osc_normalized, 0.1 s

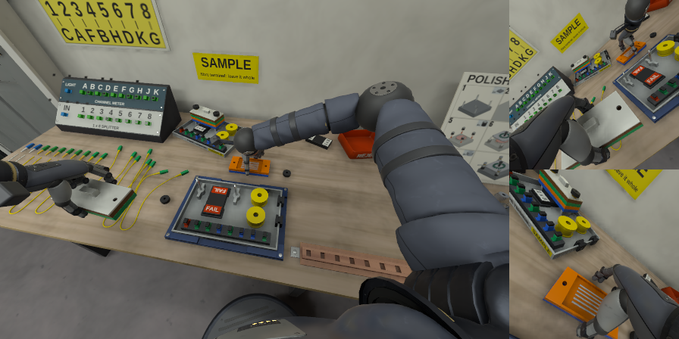R 609 -131 824, 0 0 -100, 91 -42 0, 87, tips 14 -3 124, 24 96 125, 6 101 125, -10 40 64, -21 39 58. L 450 280 974, 0 0 -100, -87 50 0, 65, tips 16 -6 125, 24 -86 126, 6 -86 126, -10 -43 56, -22 -42 51. Base. Head -15 48. Camera 127 -20 1332, 65 -17 -74, -26 -97 0

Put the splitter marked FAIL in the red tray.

[-0.004, 0.000, 0.083, -0.001, -0.002, 0.069, -0.78, 0.000, 0.000, 0.000, 0.000, 0.000, 0.000, 0.000, -0.008, 0.000, 0.000, -0.001, 0.009, 0.000, 0.000, 0.000, 0.000, 0.000, 0.000, 0.000, 0.000, 0.000, -0.04, 0.000, 0.000, 0.000, 0.000, 0.000, 0.000, 0.000, 0.000, 0.000, 0.000, 0.000, 0.000, 0.000, 0.000, 0.000, 0.000, 0.000, 0.000, 0.000, 0.000]
